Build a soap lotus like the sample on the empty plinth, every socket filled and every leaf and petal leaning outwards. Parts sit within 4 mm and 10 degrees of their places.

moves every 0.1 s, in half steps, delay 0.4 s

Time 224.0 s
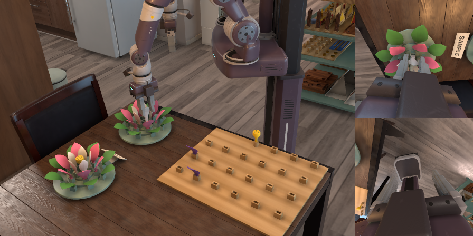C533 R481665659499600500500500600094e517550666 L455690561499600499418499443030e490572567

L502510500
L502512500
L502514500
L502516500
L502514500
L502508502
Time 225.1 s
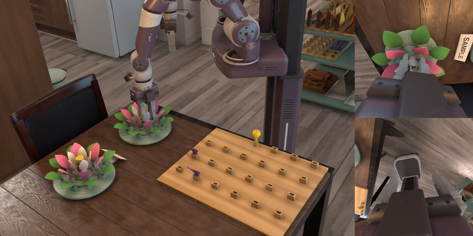C533 R481665659499600500500500600094e517550666 L455695561499600498418499443030e488576567

L502498500500498500504
L502498500500500500500
hold
hold
hold
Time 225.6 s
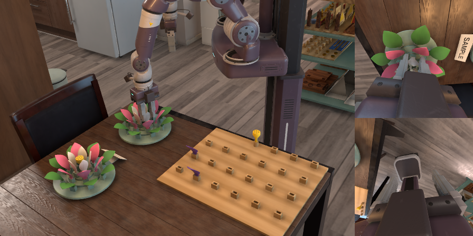C533 R481665659499600500500500600094e517550666 L455695561499600499418499443034e488576567

L502482502
L504462498
L518442484500508500500
L534436463500520500506
L558458437502540500500
L582488420502558498500
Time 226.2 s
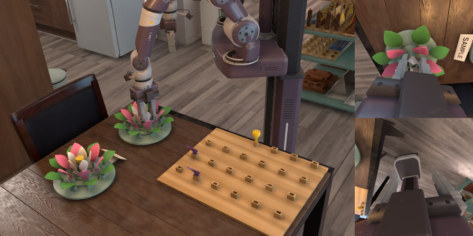C533 R481665659499600500500500600094e517550666 L456690560499600499418499443034e489573567

L599504415500562498500
L608506422500558498500
L613504431500550500500
L620504441500546498500
L625502452498542498500
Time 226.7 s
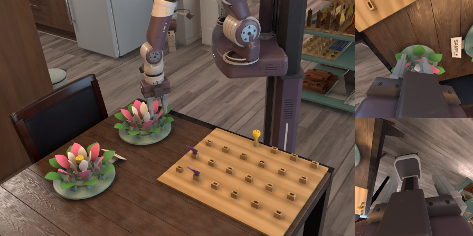C533 R481665659499600500500500600094e517550666 L475684542499600500402499483040e502564557

L626502460498540498500
L629502470498538498500
L632504481498536498500
L633504495498536498500
L634502505500538498500
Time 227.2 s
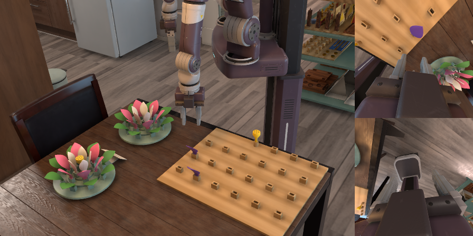C533 R481665659499600500500500600094e517550666 L503685528498600501402498519040e519561545

L631502517500538498500e588500501
Re498500500 L624506526498536498500e586504508
Re498496500 L602516530498528496500e570510487
L574526527500518498500
L537528516502508500500
